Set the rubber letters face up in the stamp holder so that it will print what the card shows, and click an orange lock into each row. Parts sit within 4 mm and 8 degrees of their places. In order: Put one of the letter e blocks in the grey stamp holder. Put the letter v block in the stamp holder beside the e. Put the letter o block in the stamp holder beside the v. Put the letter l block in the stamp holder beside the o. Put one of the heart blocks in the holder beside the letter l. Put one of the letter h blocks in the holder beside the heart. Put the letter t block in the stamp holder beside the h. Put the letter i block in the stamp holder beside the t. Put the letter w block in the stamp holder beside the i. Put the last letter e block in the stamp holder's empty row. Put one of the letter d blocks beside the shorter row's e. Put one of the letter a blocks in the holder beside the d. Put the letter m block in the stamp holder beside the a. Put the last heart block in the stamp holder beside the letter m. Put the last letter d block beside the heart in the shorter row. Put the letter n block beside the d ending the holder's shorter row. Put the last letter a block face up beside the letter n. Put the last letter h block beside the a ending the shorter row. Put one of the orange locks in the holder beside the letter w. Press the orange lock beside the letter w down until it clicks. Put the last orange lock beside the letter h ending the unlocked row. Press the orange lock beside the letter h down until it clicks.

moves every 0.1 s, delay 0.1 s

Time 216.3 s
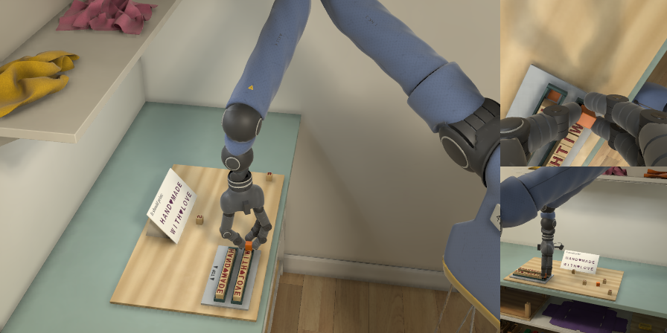C535 R500768552509600499595491529005t500486676i515510676m485519679e539614625

Rt500505498m500489496
R501498499
hold
R501500497
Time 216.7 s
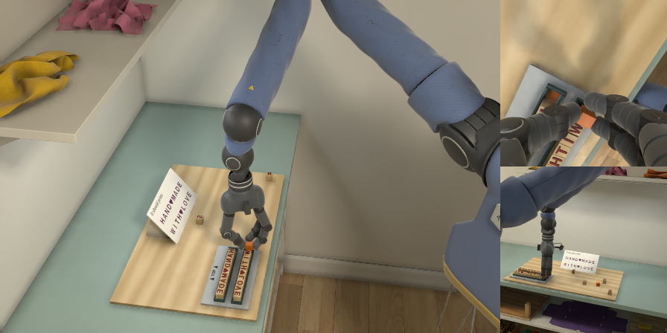C535 R500768552509600499595492529005t500486676i515510676m485519679e539614625

R501501496
R500502496
R500504498
R501504499
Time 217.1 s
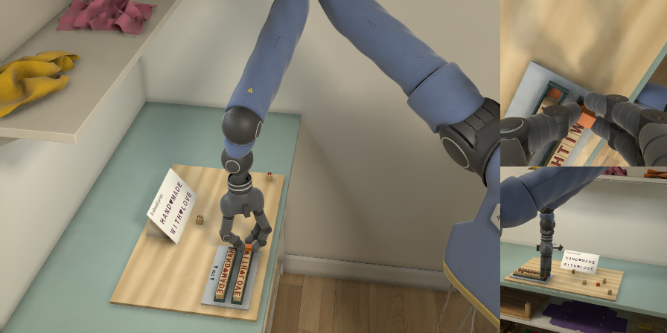C535 R500770550509600499595492529005t500486676i515510676m485519679e537615623

R502503500
R502501500
hold
hold
